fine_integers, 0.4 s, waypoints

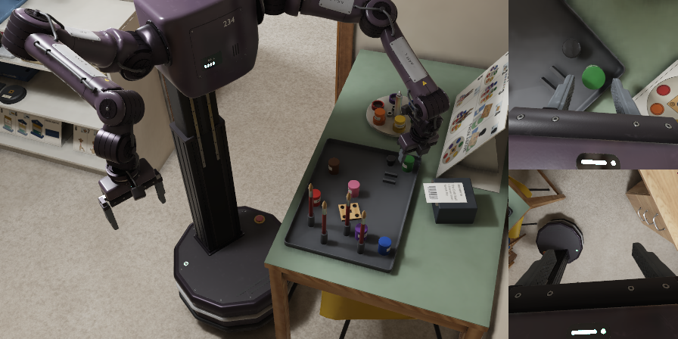R 425 -419 429, 0 0 -100, 0 -100 0, 110. L 464 444 71, -23 7 -97, 28 96 0, 52. Base. Camera 1310 -626 1447, -59 35 -73, 57 82 -8
42464,-41916,42918,-31411,-15,24,11000,46449,44369,7119,-4068,-28697,-491,5248,0,0,0

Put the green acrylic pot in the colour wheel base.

42463,-41914,42919,-31411,-14,7,11000,45793,44613,4288,-4066,-28699,-491,5248,-1,-5,-2
